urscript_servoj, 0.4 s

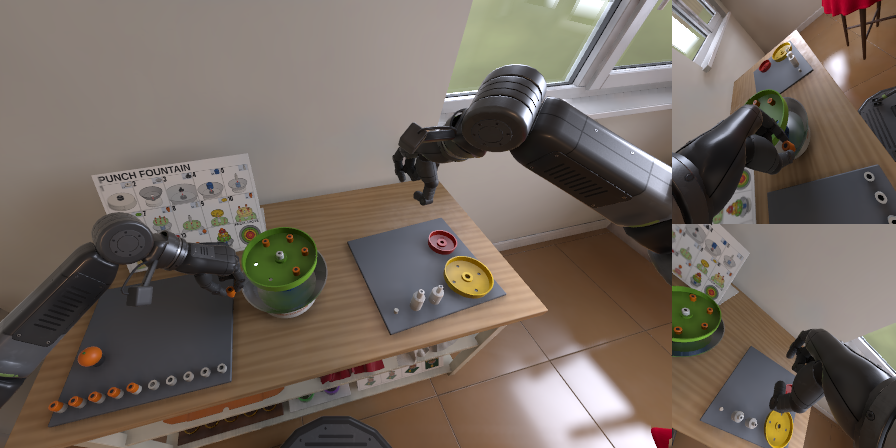R joints 80 45 -62 113 65 -85 43, 475 -138 1132, 0 0 -100, 94 34 0, 25, tips 16 19 106, 16 75 108, 6 44 75, -10 41 66, -21 39 59. L joints 20 52 -19 116 79 -78 -32, 372 227 948, -1 0 -100, -38 93 1, 4, tips 15 -34 124, 15 -62 125, 7 -45 63, -10 -42 56, -22 -42 51. Torso joints 366. Base. Head 0 46. Camera 74 1 1459, 69 0 -72, 0 -100 0
servoj([1.4002, 0.7790, -1.0843, 1.9803, 1.1379, -1.4838, 0.7550]) # right
rq_move(189) # right
set_thumb([0.016, 0.019, 0.106]) # right
set_index([0.016, 0.075, 0.108]) # right
set_middle([0.006, 0.044, 0.075]) # right
set_ring([-0.010, 0.041, 0.066]) # right
set_little([-0.021, 0.039, 0.059]) # right
servoj([0.3442, 0.9096, -0.3400, 2.0319, 1.3759, -1.3549, -0.5633]) # left
rq_move(245) # left
set_thumb([0.015, -0.034, 0.124]) # left
set_index([0.015, -0.062, 0.125]) # left
set_middle([0.007, -0.045, 0.063]) # left
set_ring([-0.010, -0.042, 0.056]) # left
set_little([-0.022, -0.042, 0.051]) # left
set_torso([0.366])
set_base([0.000, 0.000, 0.0000])
set_head([0.0006, 0.7999])

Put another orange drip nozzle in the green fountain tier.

servoj([1.4002, 0.7791, -1.0838, 1.9801, 1.1392, -1.4837, 0.7549]) # right
rq_move(188) # right
set_thumb([0.017, 0.019, 0.106]) # right
set_middle([0.006, 0.043, 0.075]) # right
servoj([0.6506, 0.6658, -0.5470, 1.8052, 1.3724, -1.5031, -0.7133]) # left
rq_move(255) # left
set_thumb([0.016, -0.043, 0.122]) # left
set_index([0.016, -0.052, 0.122]) # left
set_ring([-0.011, -0.044, 0.055]) # left
set_little([-0.022, -0.042, 0.050]) # left
set_base([0.000, 0.000, -0.0004])
